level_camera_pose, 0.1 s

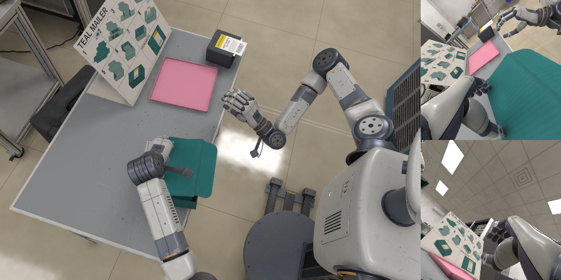R 123 905 601, -81 17 56, -16 -99 6, 32, tips 15 23 124, 21 70 125, 4 71 125, -12 71 122, -28 73 109. L -78 907 371, 0 100 1, -15 1 -99, 87, tips 15 4 124, 21 -98 125, 4 -97 126, -12 -98 121, -28 -98 106. Base. Camera 994, 6 89 44, 100 -7 0
R531726400419517556484401506032t500500500i500500500m500500500r500500500l500500500 L481727343500600501485501401087t500500500i500500500m500500500r500500500l500500500 B500500500

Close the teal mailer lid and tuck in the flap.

R524726387417522551479403508033m500501500 L477727344500600501482501402086r500499500l500501500
